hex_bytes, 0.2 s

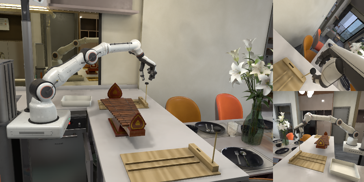R 103 339 1839, 1 100 0, 90 -1 44, 43, tips 21 34 176, 34 98 178, 9 99 178, -14 57 94, -30 55 84. Base. Camera 589, 1 24 97, 100 -5 0

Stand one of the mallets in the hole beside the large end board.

80680C8037F77F17EFAF8800800800800800800800800800800800800800800800800800800
